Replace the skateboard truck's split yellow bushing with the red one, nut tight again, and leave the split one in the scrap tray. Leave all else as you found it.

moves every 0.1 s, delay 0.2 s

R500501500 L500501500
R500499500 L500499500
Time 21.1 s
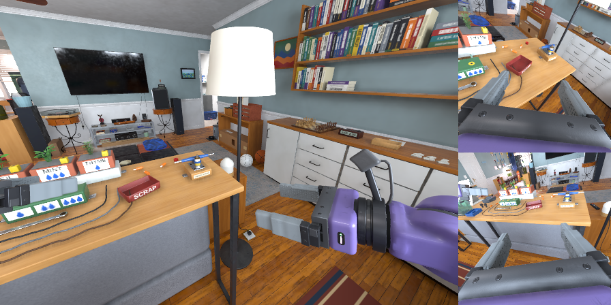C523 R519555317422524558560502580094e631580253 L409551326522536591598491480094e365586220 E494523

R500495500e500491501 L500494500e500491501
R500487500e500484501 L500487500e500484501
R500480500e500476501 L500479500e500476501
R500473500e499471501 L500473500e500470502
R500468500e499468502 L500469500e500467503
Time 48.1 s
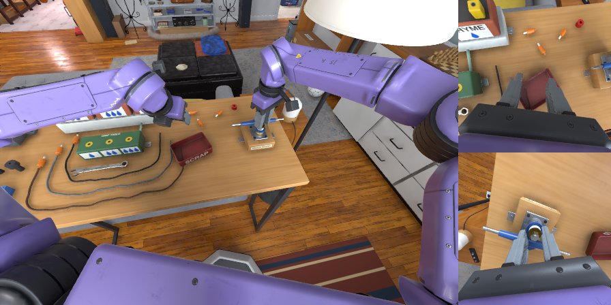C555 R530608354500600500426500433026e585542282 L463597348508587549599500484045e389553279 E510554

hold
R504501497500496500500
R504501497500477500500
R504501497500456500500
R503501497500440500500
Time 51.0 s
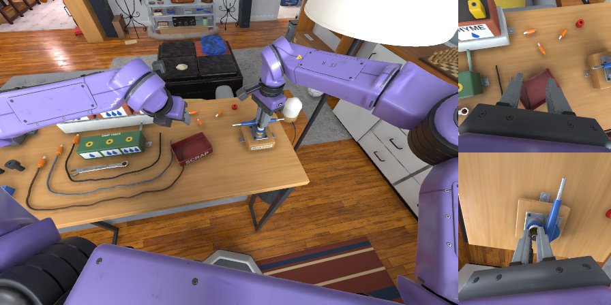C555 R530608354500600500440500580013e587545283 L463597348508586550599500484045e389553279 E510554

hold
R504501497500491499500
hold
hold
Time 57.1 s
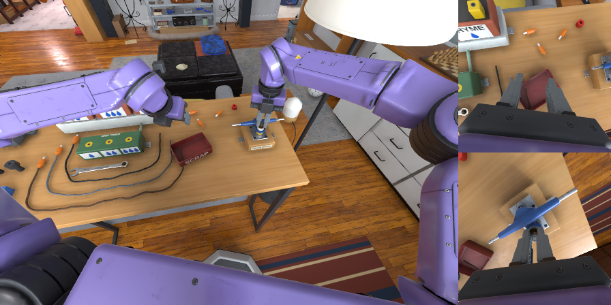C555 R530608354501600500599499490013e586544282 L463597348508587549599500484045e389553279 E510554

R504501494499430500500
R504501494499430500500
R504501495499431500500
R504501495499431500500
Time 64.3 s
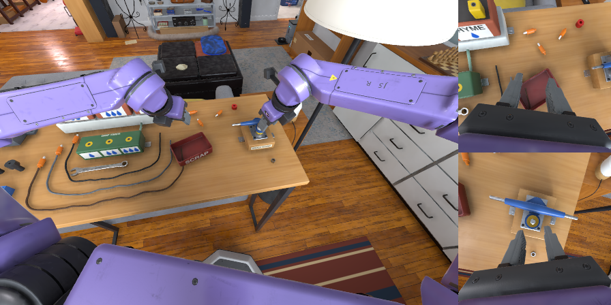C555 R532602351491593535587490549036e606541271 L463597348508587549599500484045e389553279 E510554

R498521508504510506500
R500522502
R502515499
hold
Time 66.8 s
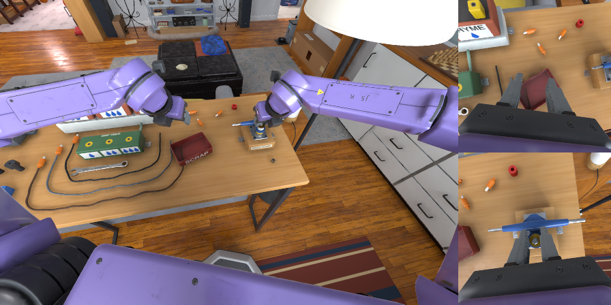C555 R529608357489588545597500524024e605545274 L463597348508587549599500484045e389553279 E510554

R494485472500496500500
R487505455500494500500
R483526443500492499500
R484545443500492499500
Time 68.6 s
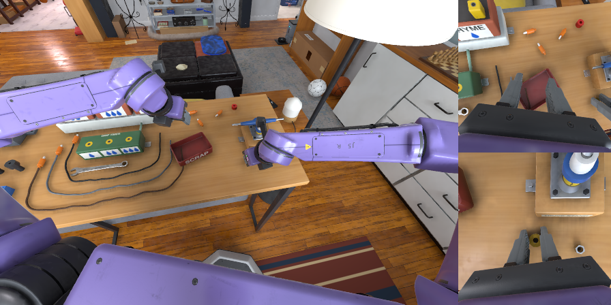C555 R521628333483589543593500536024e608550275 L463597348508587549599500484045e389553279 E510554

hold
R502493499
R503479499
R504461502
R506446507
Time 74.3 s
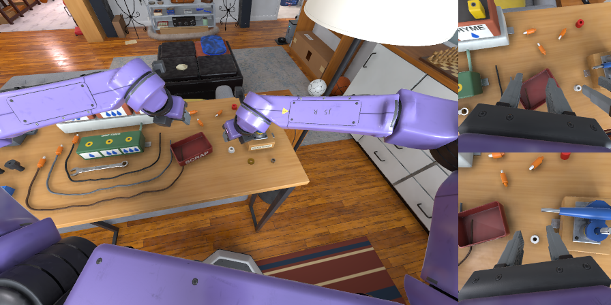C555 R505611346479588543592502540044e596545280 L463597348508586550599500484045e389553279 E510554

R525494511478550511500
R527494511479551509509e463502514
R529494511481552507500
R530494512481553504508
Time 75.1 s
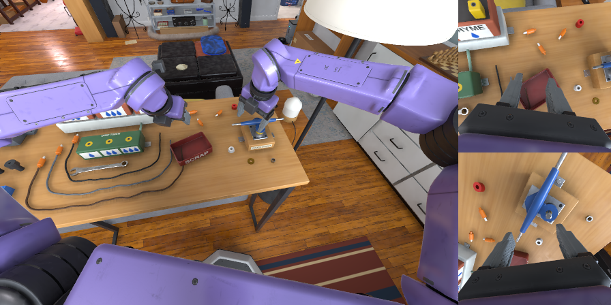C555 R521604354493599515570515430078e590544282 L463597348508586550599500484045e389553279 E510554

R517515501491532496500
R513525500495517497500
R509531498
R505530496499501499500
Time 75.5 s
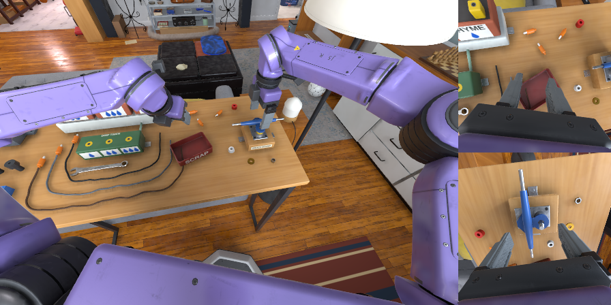C555 R528604358500600501524501403085e584545284 L463597348508586550599500484045e389553279 E510554

R503525495
R502521494
R502515494
hold
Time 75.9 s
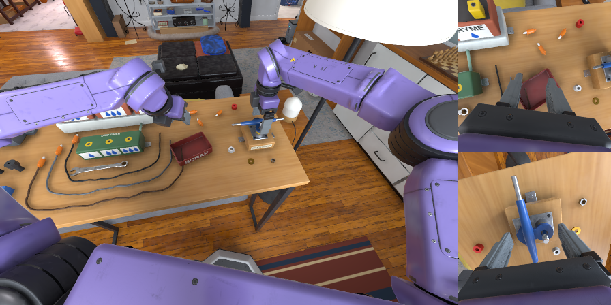C555 R529612359500600499518499402085e583549286 L463597348508587549599500484045e389553279 E510554

hold
hold
hold
hold
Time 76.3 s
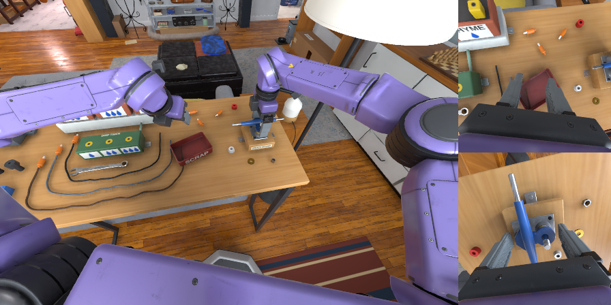C555 R530615359501600499518499402085e584551286 L463597348508587549599500484045e389553279 E510554

hold
R501504494
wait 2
R501503493
hold
R501503493
R501503493500499500460
R501503494500499500460
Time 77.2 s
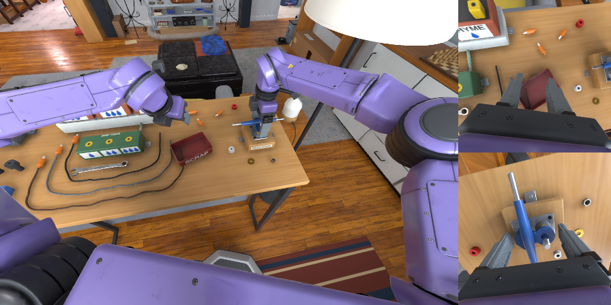C555 R529615359501600499518499402085e584551286 L463597348508587549599500484045e389553279 E510554

R502503494500500500460
R502503494499500500490
R502502494499500499490
R502493494499499499490
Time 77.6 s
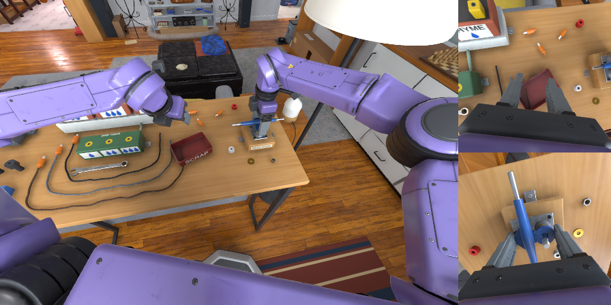C555 R529615359500600500518500402070e584551286 L463597348508587549599500484045e389553279 E510554

R502483494
R501474493
R501471490
R506470486
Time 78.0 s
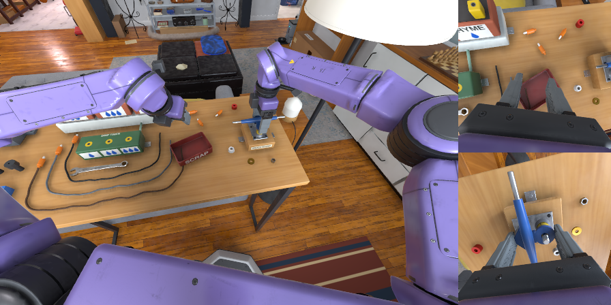C555 R529611359500600499518499402070e583549286 L463597348508587549599500484045e389553279 E510554

R513472480500499500500 L506500499
R524481469500500500500 L520501500499504501500
R533491456 L539502502498508501500
R540498448 L558503504497512502500
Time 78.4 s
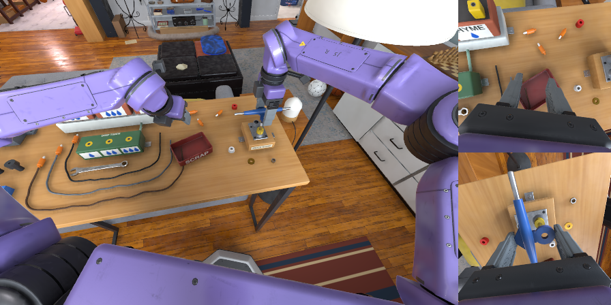C555 R531600356500600500517500402070e585544283 L464597348508587549599500483045e389553279 E510554

R543500446 L571504507497515502500
R544500448 L578505507497517501500
R542501447 L580506508497517501500
R542500447 L580506507497518500500
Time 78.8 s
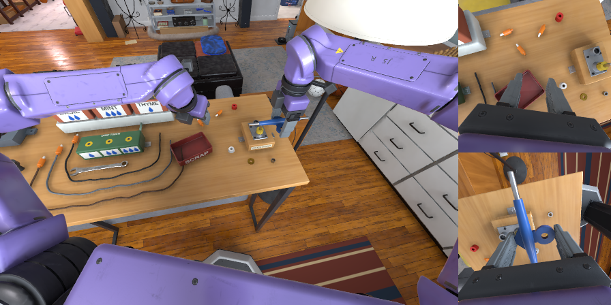C555 R543598341500600501517501402070e602540273 L481598350512588545595502470045e399547288 E510554

R541500448 L580505507497518500500
R538500454 L579505507498518500500
R532501462 L575505507498516500500
R522501475 L564504506499514499500
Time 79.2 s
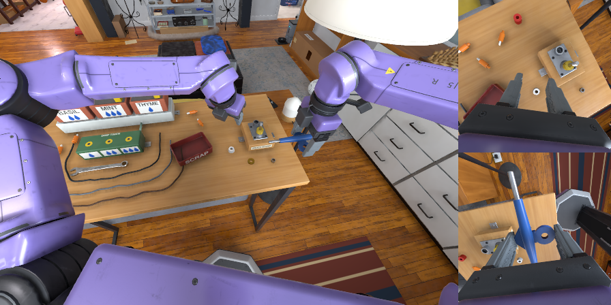C555 R555598324500600500517500402070e618540259 L507600353520590538587501451045e419543300 E510554

L550504505499511499500
L531502503500507499500
hold
R502500498
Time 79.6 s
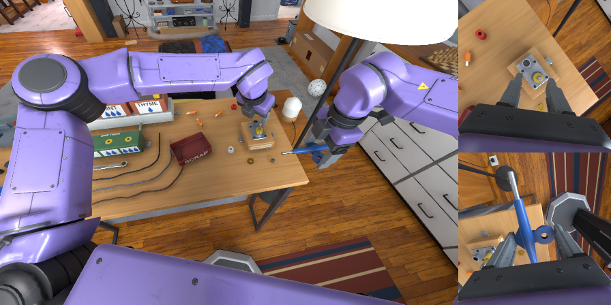C555 R561598316500600500517500402070e624542250 L527601355525591533579500438045e437545306 E510554

hold
hold
hold
hold
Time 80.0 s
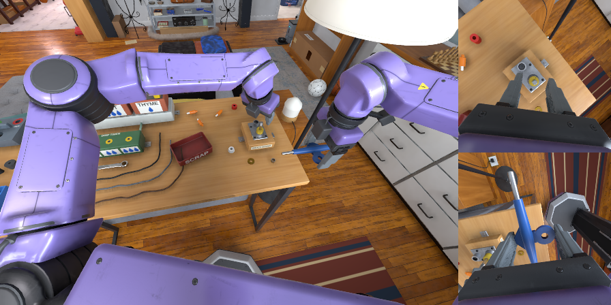C555 R561598316500600499517499402070e625542250 L530601355526591533578500437045e441545307 E510554

hold
R505500498 L503500498
hold
R505500498501500500500
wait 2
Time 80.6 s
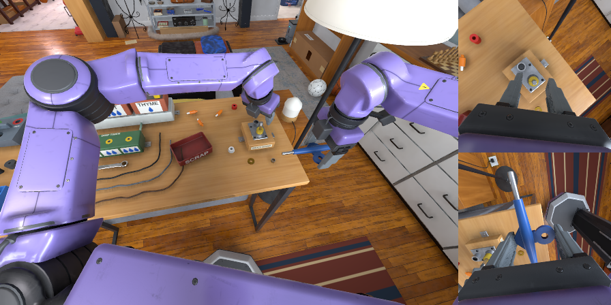C555 R562598316500600500517499402070e625542250 L530601355526591533578500437045e441545307 E510554

R503500499500500500500
hold
L502506499500500500494
L503515500
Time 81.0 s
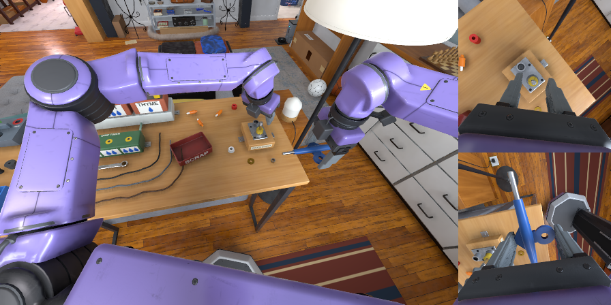C555 R562598316500600500518500402070e625542250 L530601355526591533578500437045e441545307 E510554

L504526501
L503536500
L503536499
L502530498
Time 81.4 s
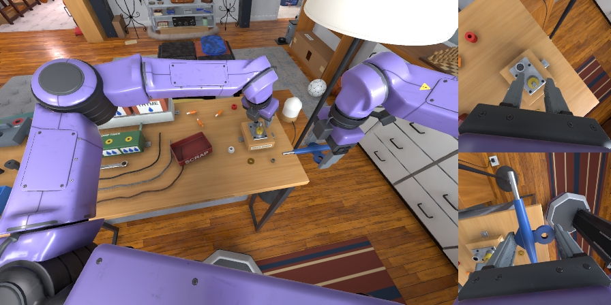C555 R562598316500600500518500402070e625542250 L530606356526591533578500437039e441547308 E510554

L501519499
hold
hold
L502501498
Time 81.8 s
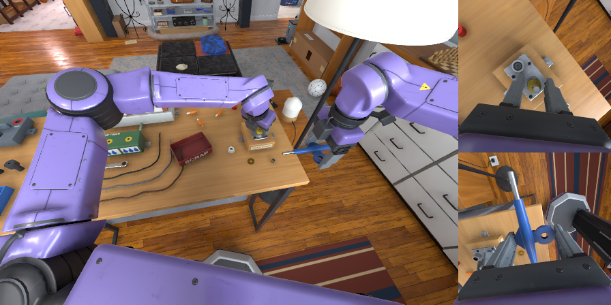C555 R562598316500600500518500402070e625542250 L530615356526591533578500437039e442552309 E510554

hold
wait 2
L501500498500501500461
hold
hold
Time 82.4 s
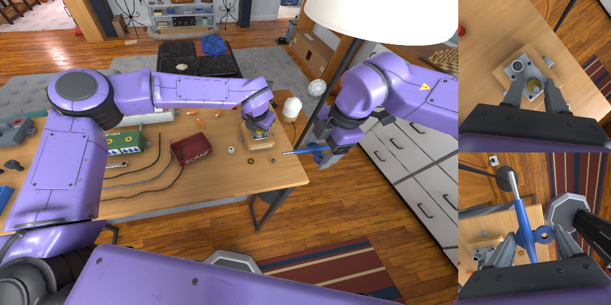C555 R562598316500600500518500402070e625542250 L531616356527591533578500437039e442552309 E510554

hold
L502499499
L502487499
L502473499
L502461499
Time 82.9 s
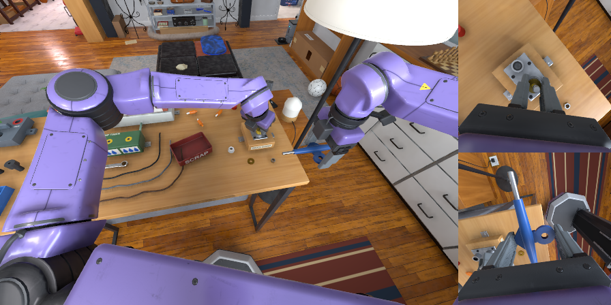C555 R562598316500600500518500402070e625542250 L530616356527591533577500436023e441552309 E510554

L500457498500499500500
L491462496500497500500
L478469494500495501500
L458483491499492501500
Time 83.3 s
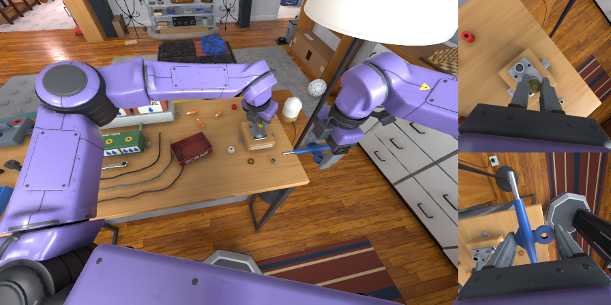C555 R562598316500600500518500402070e625542250 L530605356527591533577500437023e441548308 E510554

L442496489499489501500
L431505486499487501500
L428509485499486501500
L427509484500486501500
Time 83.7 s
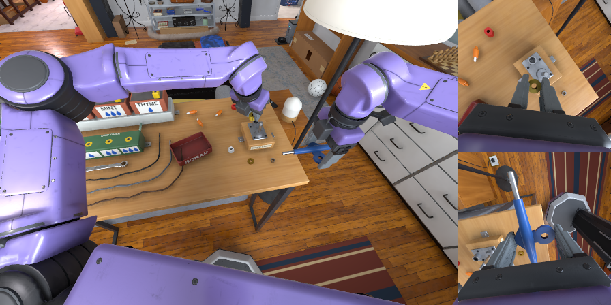C555 R562598316500600500518500402070e625542250 L519597354524591535582500443023e431543304 E510554

L427510484500486501500
L427510484500485500500
L429512485500485500500
L436519486500487500500
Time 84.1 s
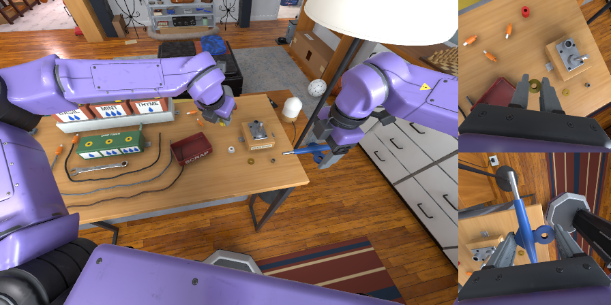C555 R562598316500600500518500402070e625542250 L494600350518591538590500457023e410544296 E510554

R503500498 L447528488499489501500
L467532491
L485531495
L497521497500499501500
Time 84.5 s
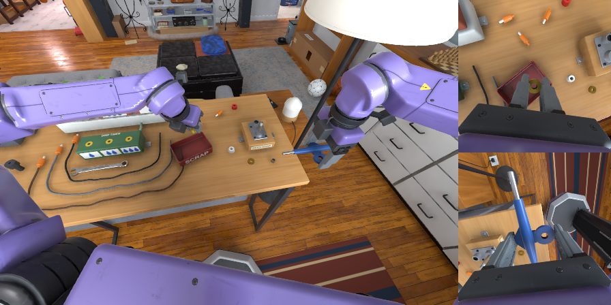C555 R562598316500600500518500402070e626542250 L472605346513590541596499471023e393551285 E510554

hold
hold
hold
hold
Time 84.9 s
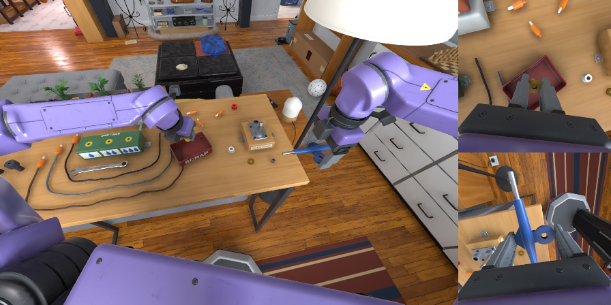C555 R562598316500600500518500402070e625542249 L467613345511591541597500474023e390555282 E510554

hold
hold
hold
L503500499
hold
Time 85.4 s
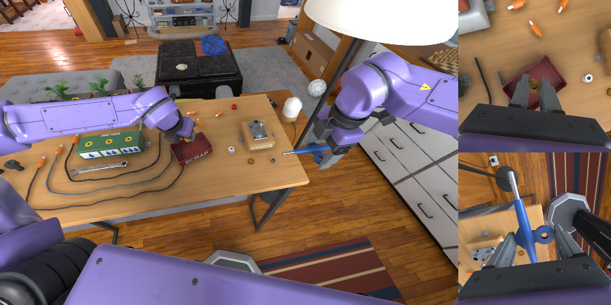C555 R562598316500600500518500402070e625542250 L467613345511591541597500474023e390555283 E510554

hold
L503500498
L503500498
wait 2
L505510495
L506521492
L506530492
L505531495
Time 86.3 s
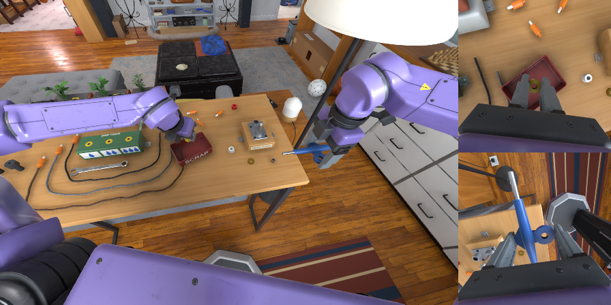C555 R562598316500600500518500402070e625542250 L467614344511591541597500474023e391555283 E510554

L503528497
L503522498
L502514498
L502507498
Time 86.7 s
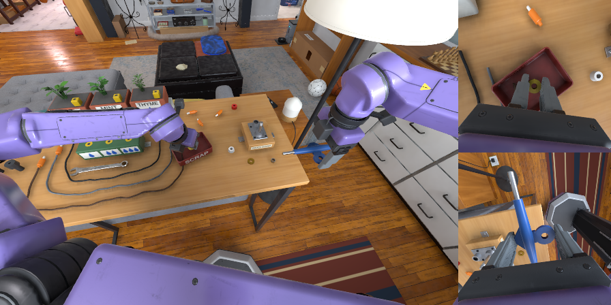C555 R562598316500600500518500402070e625542250 L468624343511591541597500474023e391558285 E510554

hold
hold
hold
L503500499500500500511
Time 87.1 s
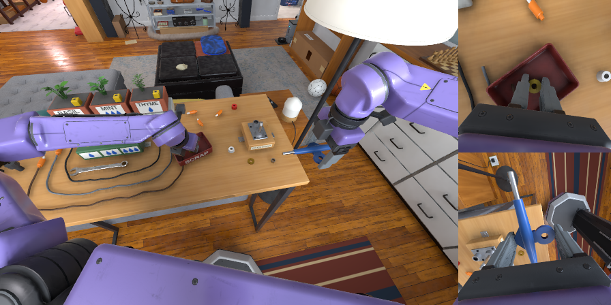C555 R562598316500600500518500402070e625542250 L468627343511591541597500474023e391559285 E510554

hold
hold
L502500498
L502490498e490510491
L502471498e489504488
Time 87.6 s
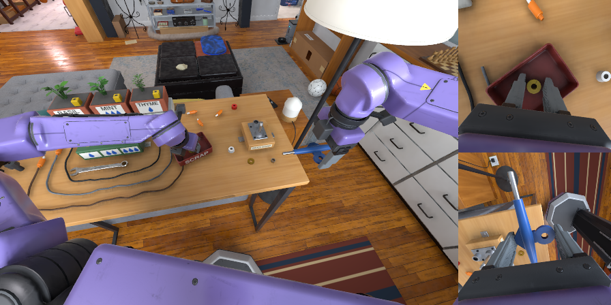C555 R562598316500600500518500402070e625542250 L469627343511591541597500474034e391559285 E510554

L505456503
L510448512501501500500
L520456526502502499500
L530471543504503499500
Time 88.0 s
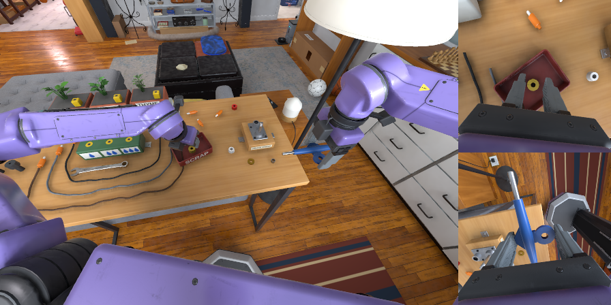C555 R562599316500600500518500402070e626543250 L469618343511591541597500474034e391558284 E510554

L538486555505503498503
L541495561506504498500
L542498563506504498500
L542498563506504498500
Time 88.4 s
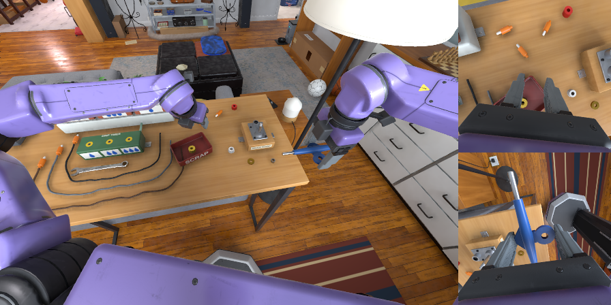C555 R562599316500600500518500402070e625542250 L478608358514589544596500471037e399552291 E510554

L541499563506504497503
L542498563507504497500
L541500563507504497500
L541502562508504498500
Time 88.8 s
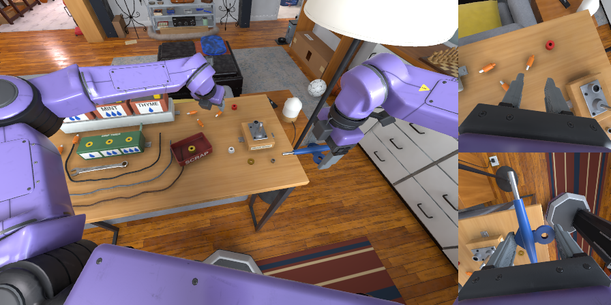C555 R562599316500600500518500402070e625542250 L491607380518586548594499467040e415551302 E510554

L537511555507504498503
L530525543
L520535527
L510537513
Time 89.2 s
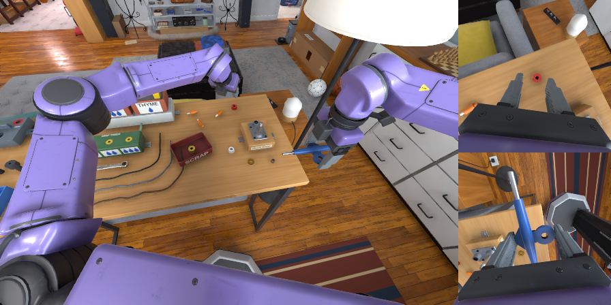C555 R562599316500600500518500402070e625542250 L504609400522582553593500462043e433555309 E510554

L503529504502500500500
L500518499
hold
hold
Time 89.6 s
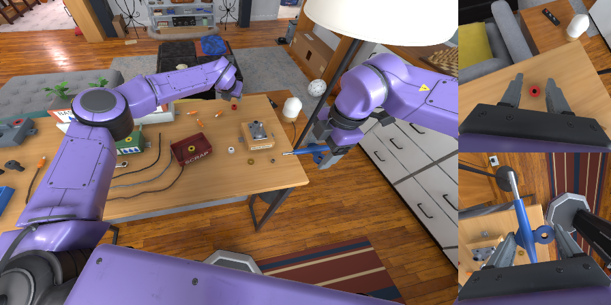C555 R562599316500600500518500402070e625542249 L508619406523581554592500462043e442563312 E510554

hold
hold
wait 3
L500500496
hold
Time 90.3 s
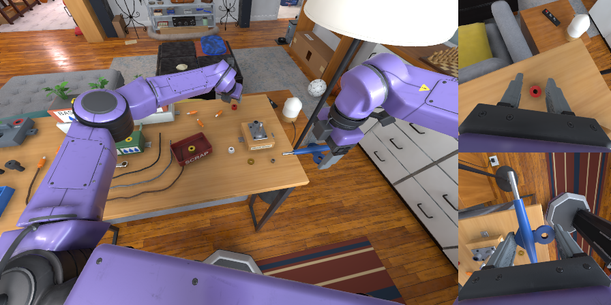C555 R562599316500600500518500402070e625542250 L508621406523580555592500462043e441564312 E510554

hold
hold
hold
L503506491
L505513487
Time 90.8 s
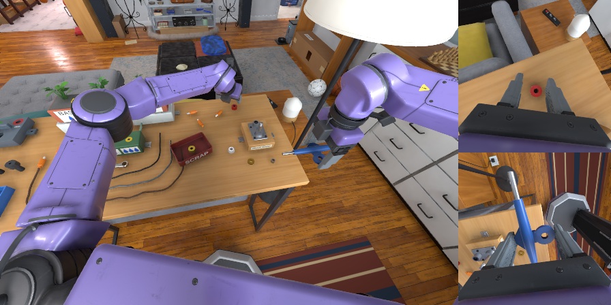C555 R562599316500600500518500402070e625542250 L507621406523580555592500462043e441564312 E510554

L505520487
L504522491
L502516495
hold
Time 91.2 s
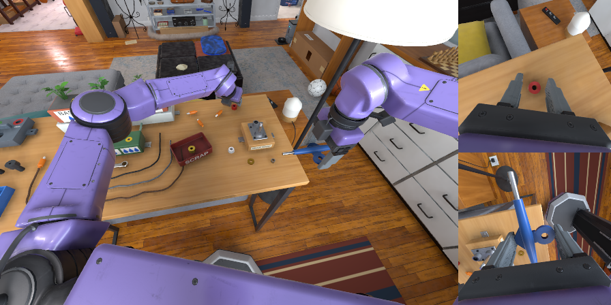C555 R562599316500600500518500402070e625542250 L508624403523580555592500462043e440565312 E510554

hold
L501501497500500500460
L501500497500500500460
L501500497500500500468
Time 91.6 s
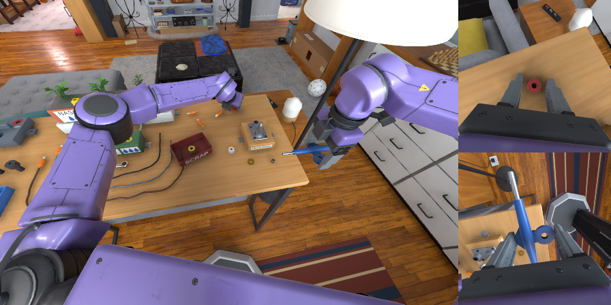C555 R562599316500600500518500402070e625542249 L508628403523580555592500462043e440566312 E510554

hold
L502498497
L502485497
L502469496
L505451489500501500500
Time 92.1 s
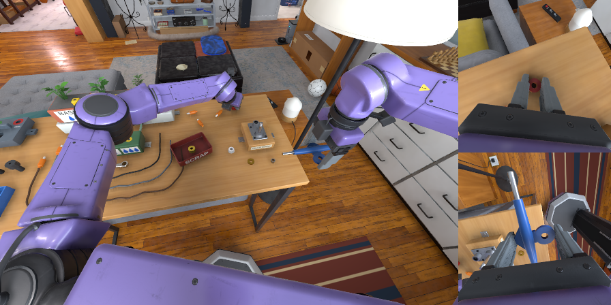C555 R562599316500600500518500402070e625542250 L508628403523580555592500462024e440566312 E510554

L509442479500502500500
L518447462500506500500
L526460446499509500500
L532473434499512500500
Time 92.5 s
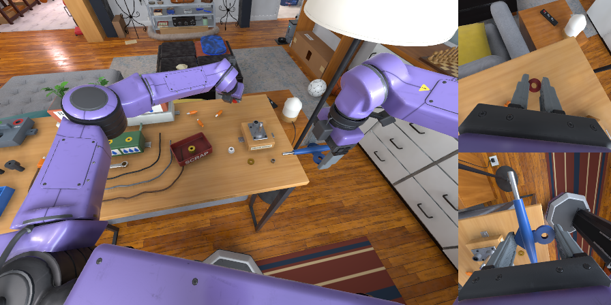C555 R562599316500600500518500402070e625542249 L509615401523580555592500461024e438560311 E510554

L534480429499513501500
L534483428499513501500
L534485429500513500500
L531488435500512500500
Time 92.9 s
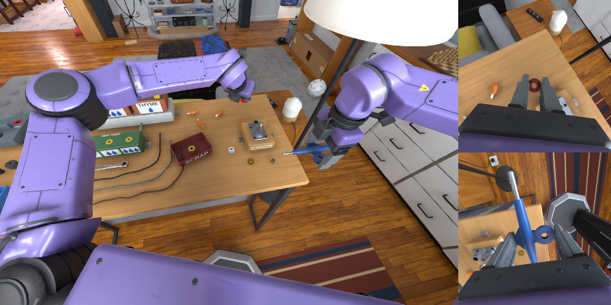C555 R562599316500600500518500402070e625543250 L518603382530580552587500451024e434551308 E510554

L527494445500510500500
L519505462
L512514478499503500500
L506515491
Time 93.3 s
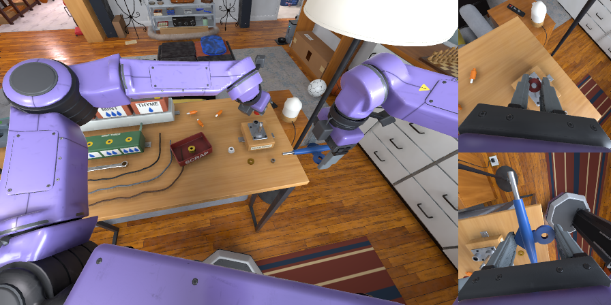C555 R562599316500600500518500402070e625543250 L528598361536580548579500439024e433546306 E510554

hold
hold
hold
hold
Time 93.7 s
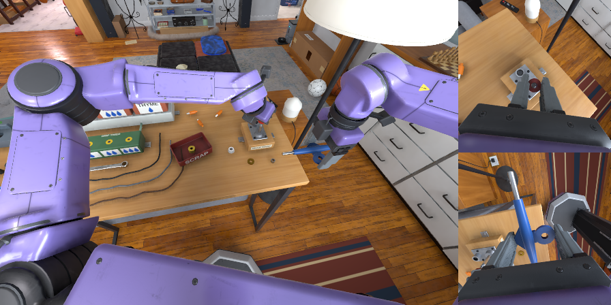C555 R562599316500600500518500402070e625542250 L530602356538580546578500437024e434547306 E510554

hold
hold
hold
L502501499
hold
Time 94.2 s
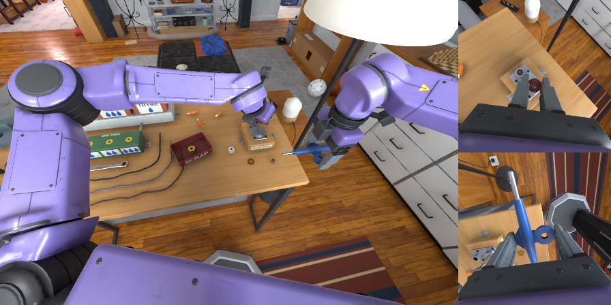C555 R562599316500600500518500402070e625542250 L530602356538580546578500437024e434547306 E510554

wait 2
L503501499
L503502499
L503503499
L502504498
L502504498
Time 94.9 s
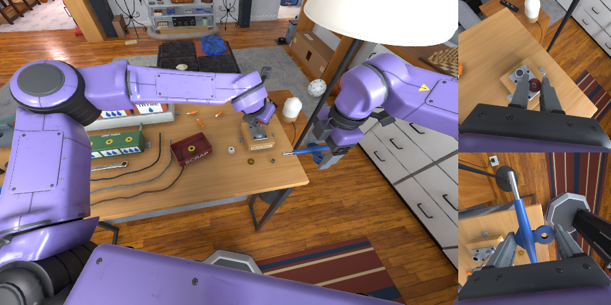C555 R562599316500600500518500402070e625542250 L531603356538580546578500437024e434547307 E510554

L502504498
hold
L502504498
L501505498
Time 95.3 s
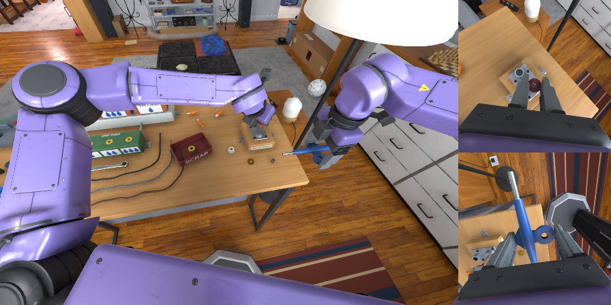C555 R562599316500600500518500402070e625542250 L531604356538580546578500437024e434548307 E510554

L501507498
L501507499
L502508499
L502508499
